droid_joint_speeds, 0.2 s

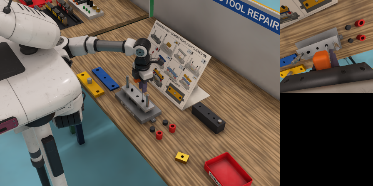R joints -73 96 79 121 80 95 138, 641 82 148, 2 0 -100, -13 -99 0, 21. Torso joints 664. Base. Camera -26 -871 1140, 42 62 -66, 82 -57 -1

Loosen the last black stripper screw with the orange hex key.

[0.00, -0.04, 0.08, 0.02, 0.07, -0.05, -0.05, 1.00, 0.000, 0.000, 0.000, 0.00]
